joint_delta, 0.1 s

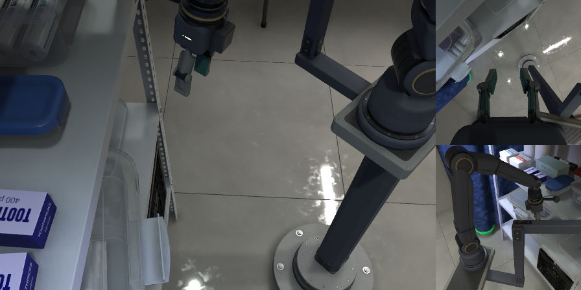R joints 46 6 -2 121 -1 44 -152, 341 -264 394, 9 -13 -99, -96 -26 -5, 46. Camera 666 129 905, -41 -42 -81, -72 69 1

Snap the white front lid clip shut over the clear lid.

R460477532577486406509460
